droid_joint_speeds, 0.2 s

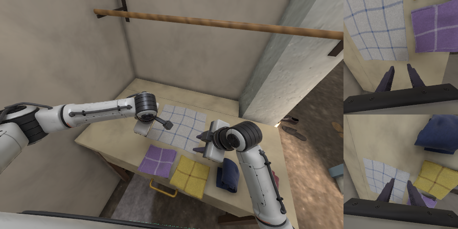R joints 9 6 -23 123 15 -101 -48, 430 -78 855, 37 28 -88, -92 24 -31, 46. L joints 65 32 -83 106 45 -94 -30, 495 157 855, 35 19 -92, -92 24 -30, 46. Torso joints 390. Base. Head 6 49. Camera 148 8 1356, 66 7 -75, 10 -100 0

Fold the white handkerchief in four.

[0.94, -0.23, 0.07, -0.96, 0.10, -0.66, 0.06, 0.64, 0.21, -0.32, 0.28, -1.02, 0.71, 0.17, -0.83, 0.64, 0.000, 0.000, 0.000, 0.00, 0.00, 0.00]
